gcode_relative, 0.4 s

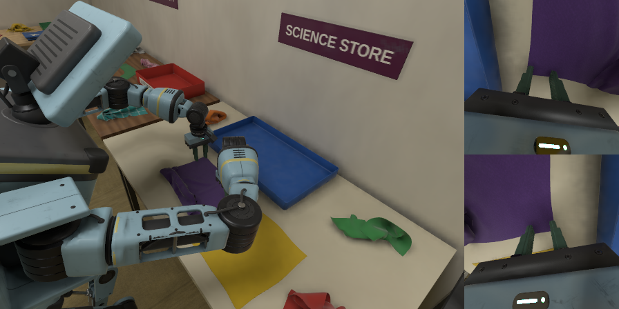R 570 -156 21, 0 1 -100, 99 -14 0, 31. L 607 92 20, 0 -1 -100, -99 14 0, 32. Base. Camera 125 -643 714, 53 59 -62, 75 -66 2

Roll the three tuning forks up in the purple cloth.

T1 G91 G1 X0.0 Y-0.3 Z-1.8
T2 G91 G1 X0.3 Y-0.1 Z-1.2
